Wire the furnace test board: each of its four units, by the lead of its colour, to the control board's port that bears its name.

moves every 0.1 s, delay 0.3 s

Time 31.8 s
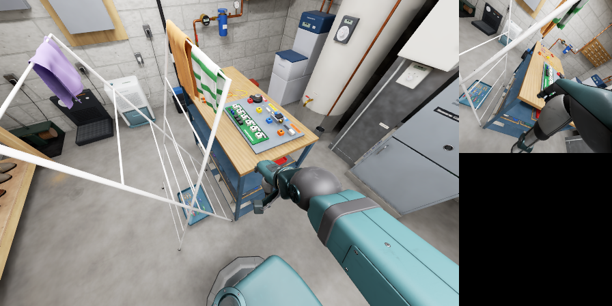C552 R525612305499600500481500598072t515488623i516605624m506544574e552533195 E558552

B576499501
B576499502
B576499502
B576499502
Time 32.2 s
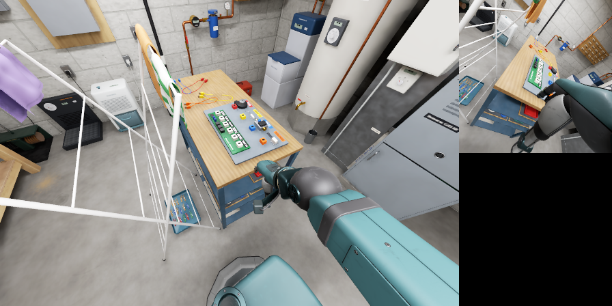C552 R525612305499600500481500598072t515488623i516605624m506544574e552533195 E558552

B576499502
B575500503
B574500503
B571500501
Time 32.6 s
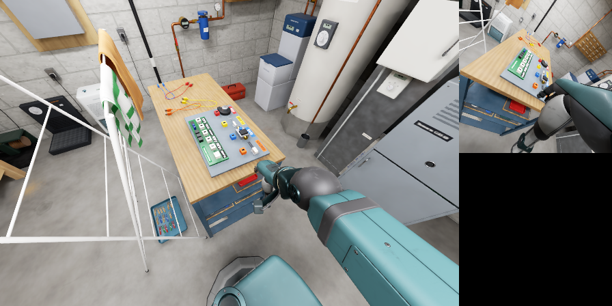C552 R525612305499600500481500598072t515488623i516605624m506544574e552533195 E558552

B569499500
B566500501
B564500502
B560500501
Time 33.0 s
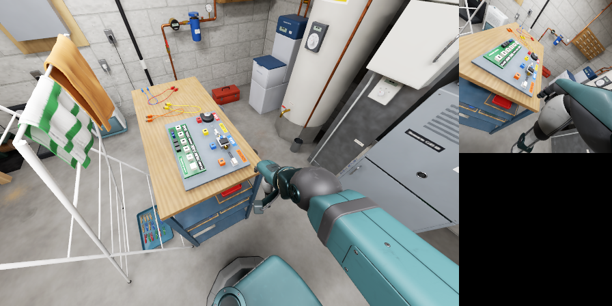C552 R525612305499600500481500598072t515488623i516605624m506544574e552533195 E558552

B556500500
B552500500
B548500500
B544500500
